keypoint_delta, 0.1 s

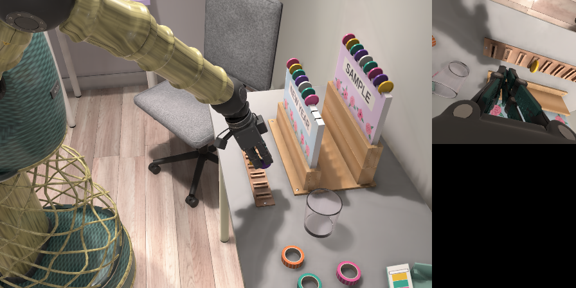R 108 763 788, 39 92 5, -13 0 99, 5. Camera 874, -1 67 74, 100 2 0

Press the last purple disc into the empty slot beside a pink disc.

R514453508501499504502499494
